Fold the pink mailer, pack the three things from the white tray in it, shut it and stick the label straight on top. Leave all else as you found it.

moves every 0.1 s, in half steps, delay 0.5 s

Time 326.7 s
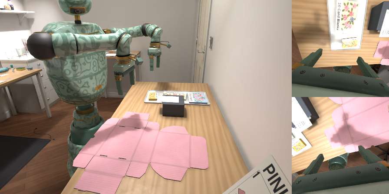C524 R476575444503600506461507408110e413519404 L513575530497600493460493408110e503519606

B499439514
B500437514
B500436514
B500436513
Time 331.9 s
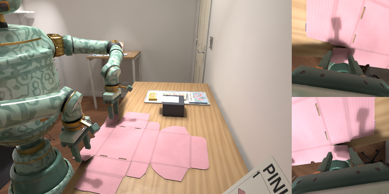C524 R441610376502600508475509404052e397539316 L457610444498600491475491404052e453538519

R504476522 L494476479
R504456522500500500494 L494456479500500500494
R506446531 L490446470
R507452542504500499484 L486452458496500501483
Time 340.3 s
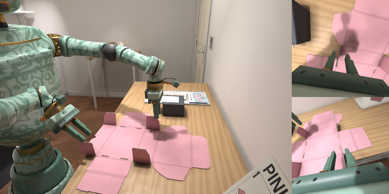C524 R442597383575563480475499403029e404542324 L509600422505600499475500403030e458536476

R502520499e492514499 L500520500
R505540496500498500500e484524495 L503540500500498500500
R506550495e480528493 L503550500
R505544496500498500471e479526496 L503544498500498500470
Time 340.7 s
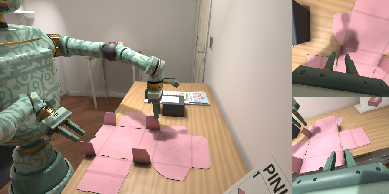C524 R438598385580556479475500403029e400555325 L509600422505600498475500403030e458536477

R503528500e483522498 L500528497
R501512504e488518501 L498512494
R499504506e494512502
hold
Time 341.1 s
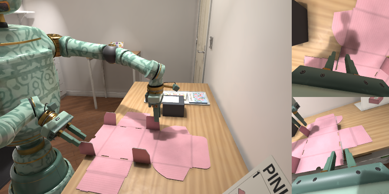C524 R439604384581556480476500403029e399558325 L510606423505600499476500403030e457539475

hold
hold
hold
R504500502505500514505 L499504498499500498505
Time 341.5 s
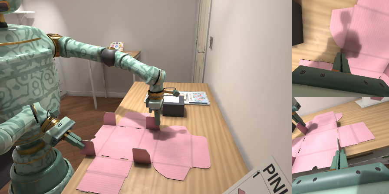C524 R439608384581555480476500403002e395563325 L510610422505600499476500403002e456542472

R508494501508500527500
R513492500510500533500
R514492499510500533500e518448487
R516492498509500536500
R518490497509500538500
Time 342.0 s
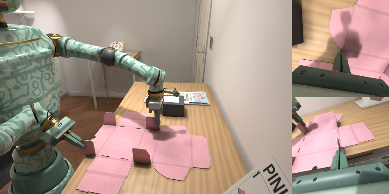C524 R439608384581556479476499403002e395563325 L510610422505600499476500403002e456542472

R518490497511500537500
R519490498511500537500 L499502498
R520492497509500536500 L494496499497500492500
R522492499509502536500 L490490500495500484500
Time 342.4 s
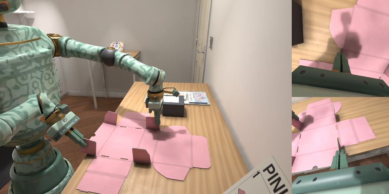C524 R441607384568572483476499403002e398555322 L510610422505600499476500403003e456542472

R522494499509502536500 L481484502491502479500e514478572
R522494499511502534500 L477482503491502479500
R520496497511502534500 L471480502492502476500
R523498497510502533500 L470480500492502476500
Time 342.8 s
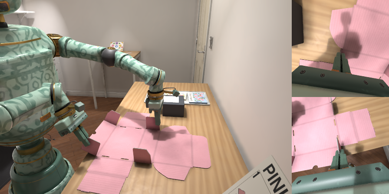C524 R445605383542590489477499403002e400546321 L510610422506600499477501403003e456542472

R526500498507502522500 L467482500489502476500
R530504497504502512500 L464486499489502476500
R534506495502502503505 L460490500490502477500
R536510495 L459492499490504477500
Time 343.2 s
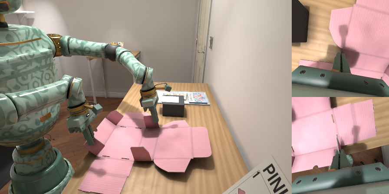C524 R448604382516599495477499403002e403541322 L508607423524597496477502403003e459538485

R534512495 L459496499492504476500
R530514497 L459498499491504474500
R524514499 L462502499492504476500
R523514500499502496505 L462504499492506476500
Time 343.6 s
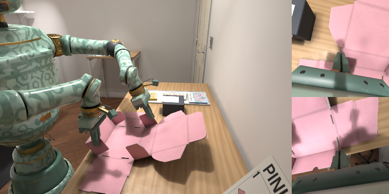C524 R453604381498600500477500403003e407540326 L503604424544589492478502402003e459535495

R521516501 L462508499492506476505
R518516501 L462514499491506479500e494528509
R511510502 L464518499493504480500e494530505
L469522499494504482500e493532500
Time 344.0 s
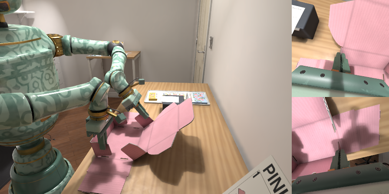C524 R459606379498600500477500403004e408542329 L497603426562578487478501402003e458537501

L476524498496506485500
L480526497497506490500
L483530498498504497500
L485530496500504500500
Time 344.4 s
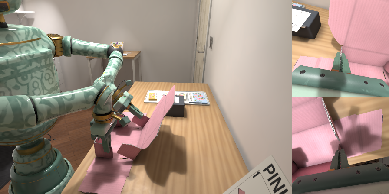C524 R462609378499600500478500403004e409544331 L491603427576562483478500402004e457543504

L489526498499502498500
L495522496498502494500
hold
R504506502500502500517
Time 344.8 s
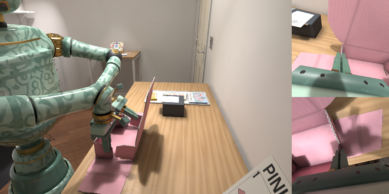C524 R462609378499600500478500403004e409544331 L487605428584551481478500403003e455549504

hold
L500516497499502498500
hold
R500492500
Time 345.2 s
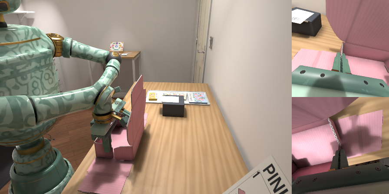C524 R462609378500600500477500403003e409544331 L486608428585549480477500403003e454552504

R502456499
R500422490502502499511
R494430459506500498500
R484464426512500499515
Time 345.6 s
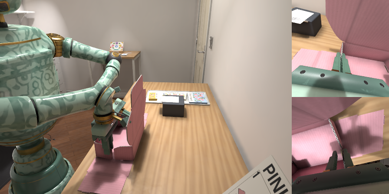C524 R463610379500600500477500403020e410544332 L485608428585549480477500403003e454553504

R480500407512500499500
R482522403509500498508
R484538406507500500500
R485550411
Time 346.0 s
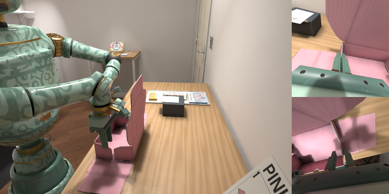C524 R462599377501600501476501403031e409539330 L485608428585549480477500403003e454553504

R488570431503500500500
R493580458
R498568481
R501546494500500500503
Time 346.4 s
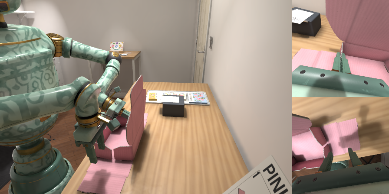C524 R458599359502600508476508403048e398539317 L485608428585549480477500403003e454552504

R502522499
R502508499
hold
R502508499500500500500
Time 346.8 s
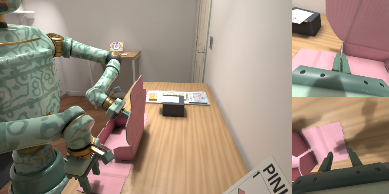C524 R455614346502599510476511403048e390546312 L485608428585549480477500403003e454552504

hold
hold
R510506503500496500500 L499516498499502498490
R516504508500494500500
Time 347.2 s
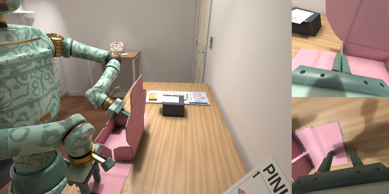C524 R455617346502599510477510403051e389549313 L485608428585549480477500403003e454552504

R521502517502494499500
R517502525
R510500520
R505498514504498499500
R505486514510498497497
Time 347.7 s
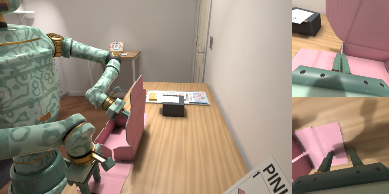C524 R455617346502600509477509403051e390549313 L485608428585549480476500403003e454552504

R505472514515500496500
R505462519515500496500
R505460524513498498500
R509460531513498498500
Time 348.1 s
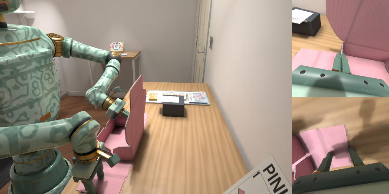C524 R458617348502600508479509403053e392549315 L485608427585549479476500403002e454552504

R508462537512500499500
R510466543510500497500
R507474540
R502490509503498500500
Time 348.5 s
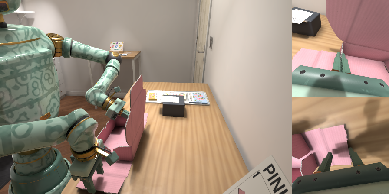C524 R458613349503599514479514403052e391548313 L485608427585549480476500403002e454552504

R495508471497498502500
R493528455492500503500
R493544460490500503500 L500516500
R497556480490500503500
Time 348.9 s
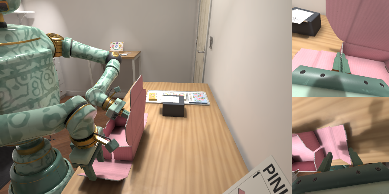C524 R459604353504598519479519404052e392544313 L485608428585549480477500403002e454552504

R501556494491500502500
R503538508494500499500
R504510515
R505482516
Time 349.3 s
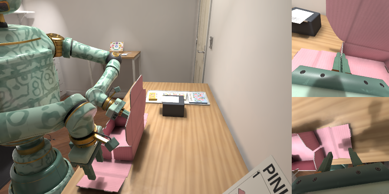C524 R458605350503599517480517403050e391544312 L485608428585549480477500403002e454553504

R505466519500500500485
R507460525
R507466540501498502474
R509482541498500501500
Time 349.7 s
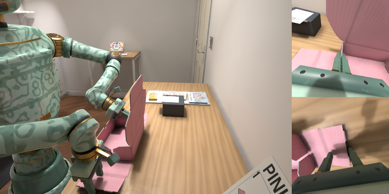C524 R458615348502599511480511403050e392549314 L485608428585549480477500403002e454553504

R509498538496500501500
R507502525
R504502509498500501500
hold
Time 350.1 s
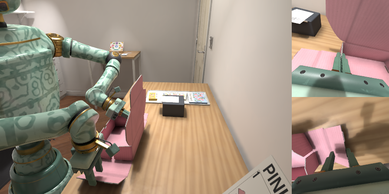C524 R458609350503600509479509403037e393546314 L485608428585549480477500403002e454552504

R503500500500500500488
hold
hold
R502502499
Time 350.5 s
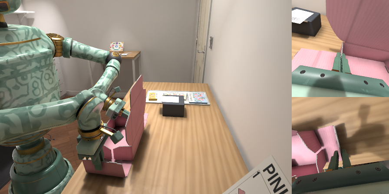C524 R460607358502600507480507402012e397544317 L485608428585549480477500403002e454553504

hold
hold
hold
hold
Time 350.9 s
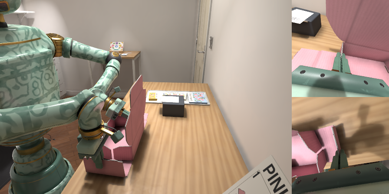C524 R460607358502600507479507402002e397544318 L485608428585549480477500403002e454553504

R503504498
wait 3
R504478505496498501500
R506454511492498503500
R508438527488500504500
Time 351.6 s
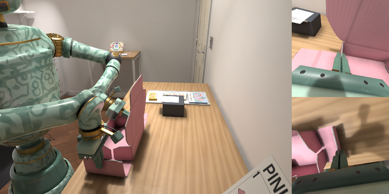C524 R460607358502600507479507402002e397544318 L485608428585549480477500403002e454553504

R510434540487500502500
R514438558488498501500
R518450569488498501500 L500516497499502496500
R518468577488498501500
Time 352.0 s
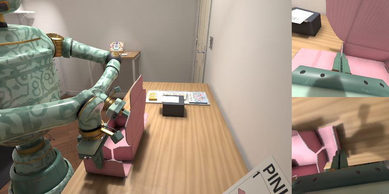C524 R460606358502600506479506402002e398543318 L485608428585549480477500403002e454553504

R518480574490498500512
R510488540499498498500
R502490496509500496500
R492492450528500494500
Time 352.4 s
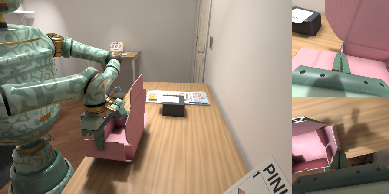C524 R461593365499600497479496402002e405534323 L485608428585549480477500403002e454552504

R488492424544500492507
R485498414551500491500
R485506414553500490509
R487520420553500490500
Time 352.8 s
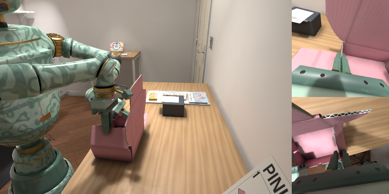C524 R464588379498599490480490403014e413528334 L485608427585549480477500403002e454553503

R486534422553500490510
R488552431550500490500
R493562448546500491508
R503564488535500493500
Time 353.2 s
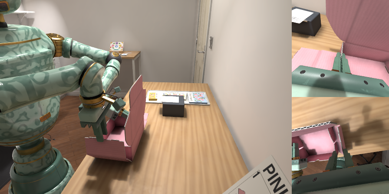C524 R462586365503599517480517404021e399535317 L485608427585549480477500403002e454552504

R513556528524500495500
R521536564
R526514578502500499503
R529500581496502498500
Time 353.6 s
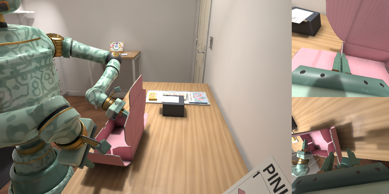C524 R458593349511585552483553417040e382546307 L485608427585549480477500403002e454552504

R530496575488506494497
R531494567476514488500
R534490557464518482500
R533494553455518481500
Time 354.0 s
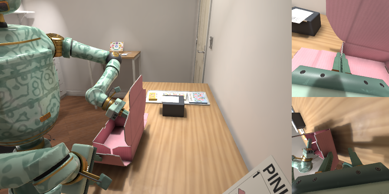C524 R460604352514573567485568428048e381555310 L485608427585549480477500403002e454552504

R532500549453516481505
R527510542451514482500
R523520533449512483500
R519532518451508485500
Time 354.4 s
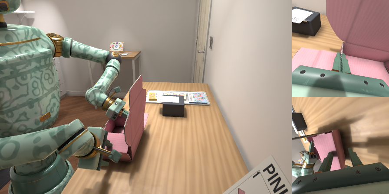C524 R466602368520578560485563424049e386556313 L485608427585549480477500403002e454552504

R516540505457506483479
R513542490468504481500
R509540486479502483500
R505532496
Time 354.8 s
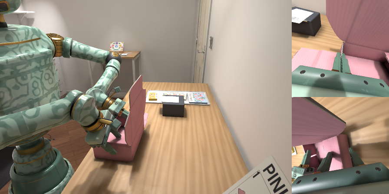C524 R471602378536589529482537409054e395551318 L485608427585549480477500403002e454552504

R503516498499500498500
hold
R502506499
hold
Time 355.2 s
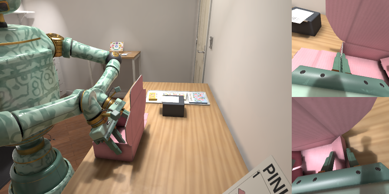C524 R474608379548588499480510403034e402552325 L486608428585549480477500403002e454552504

hold
R502510493497500500490
R503514488492500499490
R504518489490500497490
R506522491492500499490
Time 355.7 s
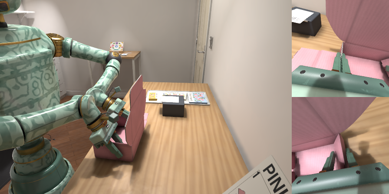C524 R475612378552585495480507402034e401555326 L486608428585549480477500403002e454553504

R506520491496500501490
R504516492498500501491
R504516495
hold
R505516496
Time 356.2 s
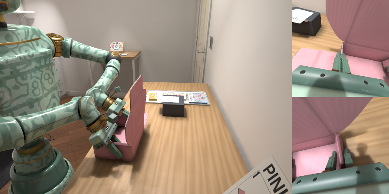C524 R475613377554584491480502402021e401556326 L486608428585549480477500403002e454552504

R505518496501500502497
R505524496
R503530498
R503534498
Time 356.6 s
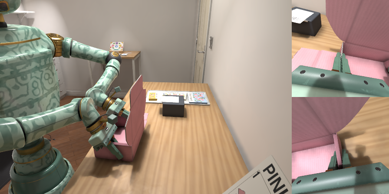C524 R475614376554583488480500402012e401556326 L486608428585549480477500403002e454552504

R503538498
R504540499502498503496
R504538499501498502510
R506538501501498502503
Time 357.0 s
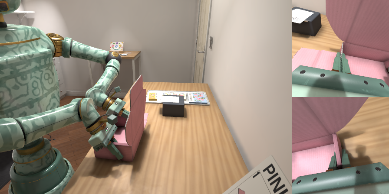C524 R475614375554583488479500402010e401556326 L486608428585549480477500403002e454552504

R505538504
R505538504503498500500
R504536502503498500497
R506524498500498497497
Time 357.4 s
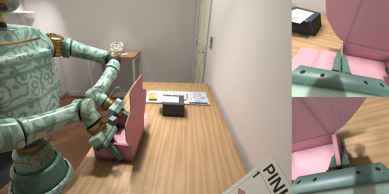C524 R475615375553584488479499402009e401557327 L486608428585549480477500403002e454552503

R506516498500498497497
R506514498
hold
hold
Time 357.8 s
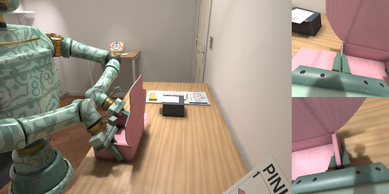C524 R475615376553584488479500402012e401557327 L486608428585549480477500403002e454552504

hold
hold
L504502499500500500500
hold
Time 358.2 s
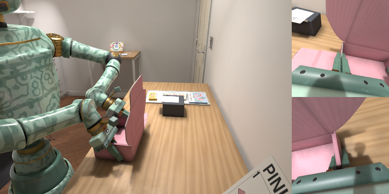C524 R475615375552585489479500402009e401557327 L486608428585549480477500403002e454553504

hold
hold
L502502499500500500500
hold
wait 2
